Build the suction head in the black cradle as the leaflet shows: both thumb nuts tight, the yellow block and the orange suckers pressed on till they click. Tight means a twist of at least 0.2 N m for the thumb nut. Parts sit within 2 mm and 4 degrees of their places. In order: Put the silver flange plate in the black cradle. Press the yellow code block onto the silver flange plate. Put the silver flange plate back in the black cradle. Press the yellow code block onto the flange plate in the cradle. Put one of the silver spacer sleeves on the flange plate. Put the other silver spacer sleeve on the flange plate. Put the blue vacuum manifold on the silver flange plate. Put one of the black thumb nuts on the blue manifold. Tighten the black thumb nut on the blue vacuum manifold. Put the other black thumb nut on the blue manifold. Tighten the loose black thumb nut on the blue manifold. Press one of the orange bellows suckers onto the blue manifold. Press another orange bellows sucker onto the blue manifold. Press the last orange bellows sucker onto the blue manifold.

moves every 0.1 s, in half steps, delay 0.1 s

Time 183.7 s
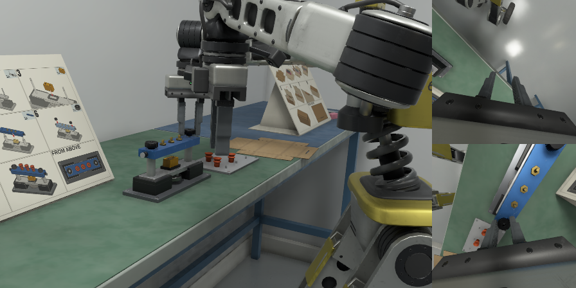C513 R490560526500600500401500486025e514516593 L505547433500600500517500401036e544508374

R501502502502608499500e499500498
R501502502500608500500
R501502502500608500500
R500502500500608500500
R500502500500608500500
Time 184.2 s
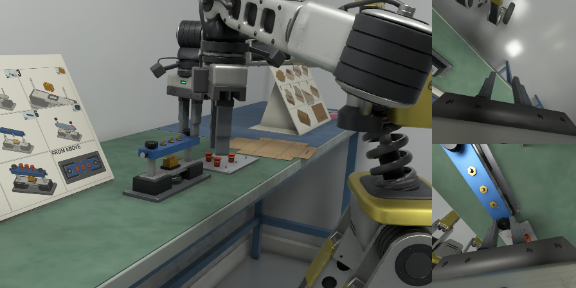C513 R489561526500600500428500569025e514517593 L505547433500600500517500401036e544508374

R500502500500608500500
R502502499500608500500
R502502499500606500500
R502502499500606500500e500500500
R502502499500608500500
